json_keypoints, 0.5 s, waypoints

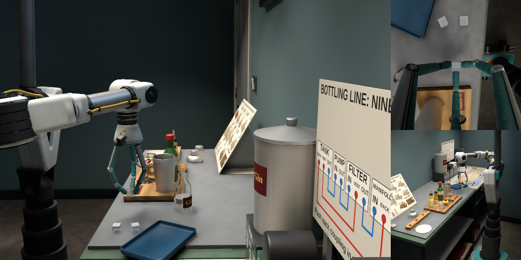R 399 -247 97, 0 0 -100, -84 54 0, 17, tips 0 -16 199, 14 10 200, -9 6 197. Base. Camera 615 -1276 481, -2 98 -19, 100 2 -2
{"arm": {"points": [399.6, -246.6, 216.8, 414.9, -257.0, 96.8, 383.9, -237.2, 96.8], "thumb": [0.0, -16.2, 199.5], "index": [14.0, 9.9, 199.5], "middle": [-9.4, 5.7, 197.2]}, "base": [0.0, 0.0, 0.000]}

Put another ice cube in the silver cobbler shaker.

{"arm": {"points": [447.8, -153.2, 289.9, 456.7, -159.3, 169.9, 438.5, -147.7, 169.9], "thumb": [0.0, -8.3, 196.5], "index": [7.1, -0.2, 195.5], "middle": [-7.0, 4.5, 196.5]}, "base": [0.0, -0.2, 0.000]}
